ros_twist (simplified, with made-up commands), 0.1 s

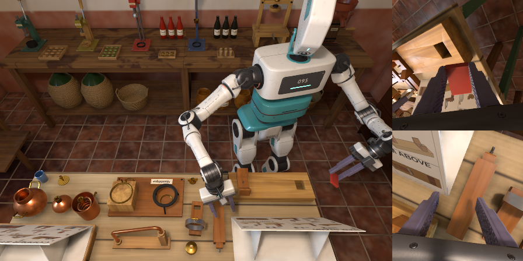R 496 -449 127, 17 21 -96, -1 -98 -21, 66. L 463 94 153, -2 -61 -79, 54 66 -53, 39. Base. Camera 882 -649 1113, -65 15 -75, 23 97 -1

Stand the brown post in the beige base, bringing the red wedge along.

right_twist: {linear: {x: 0.001, y: -0.026, z: -0.032}, angular: {x: -0.21, y: 0.62, z: -0.23}}
right_gripper: {position: 0.066}
left_twist: {linear: {x: 0.000, y: 0.000, z: 0.000}, angular: {x: 0.00, y: 0.00, z: 0.00}}
left_gripper: {position: 0.029}
cmd_vel: {linear: {x: 0.000, y: 0.000}, angular: {z: 0.00}}
